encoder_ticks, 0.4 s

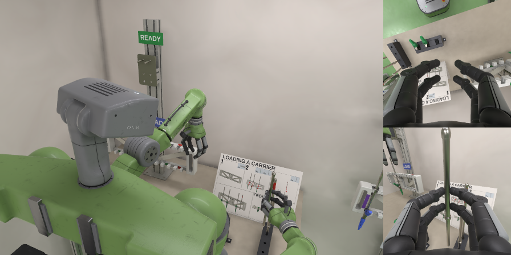R joints 41 -7 34 87 108 -88 51, 586 -325 333, 86 51 -1, 51 -86 0, 5, tips 18 -10 146, 18 11 146, -18 11 146, -18 -10 146. L joints -17 65 45 5 67 -156 -24, 646 23 412, 0 1 -100, 31 95 1, 27, tips 18 22 147, 18 -21 147, -18 -21 147, -18 21 147. Torso joints 817. Base. Camera -293 -333 1056, 83 33 -46, 38 -93 2
2520,1972,2433,3041,3273,1052,2628,5,18,-10,146,18,11,146,-18,11,146,-18,-10,146,1852,2793,2558,2110,2805,275,1773,27,18,22,147,18,-21,147,-18,-21,147,-18,21,147,817,0,0,2048

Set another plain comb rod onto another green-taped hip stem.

2393,1875,2493,3165,3133,1167,2699,0,18,3,140,18,-8,137,-18,-8,137,-18,8,137,1852,2792,2558,2111,2805,275,1774,27,18,22,147,18,-21,147,-18,-21,147,-18,21,147,817,0,0,2048
